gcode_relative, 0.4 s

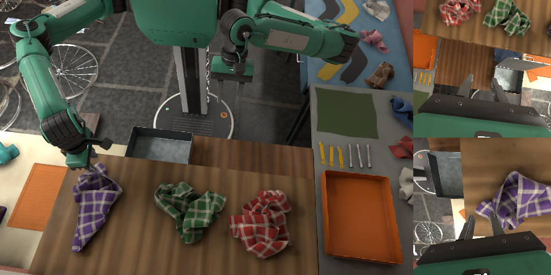R 742 -150 470, 0 0 -100, 98 20 0, 35. L 543 241 588, 37 -1 -93, -1 -100 1, 44. Base. Camera 1037 246 1277, -46 -7 -88, -13 99 -1

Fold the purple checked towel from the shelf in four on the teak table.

T1 G91 G1 X0.2 Y0.5 Z-6.7 A0.0 B0.1 C-0.3 S35.4
